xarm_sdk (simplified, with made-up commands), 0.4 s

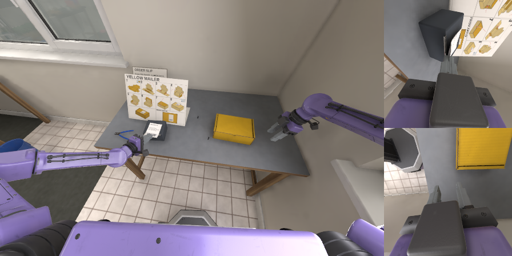R 512 -389 169, 1 31 -95, 100 -3 1, 40. L 526 260 96, 84 -35 -42, 39 -17 91, 0. Base. Camera 124 1 695, 62 3 -78, 4 -100 0
right.set_servo_cartesian([512.2, -389.1, 168.6, 179.6, -17.9, 88.5])
right.set_gripper_position(364)
left.set_servo_cartesian([526.3, 260.0, 95.8, 115.0, -0.6, 67.2])
left.set_gripper_position(1)
base.move(0.0, 0.0, 0.0)

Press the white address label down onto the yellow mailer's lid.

right.set_servo_cartesian([604.9, -341.5, 170.5, 179.6, -10.4, 88.3])
right.set_gripper_position(3)
left.set_servo_cartesian([516.1, 252.0, 128.9, 115.8, -0.9, 66.9])
base.move(-0.1, 0.0, 0.0)
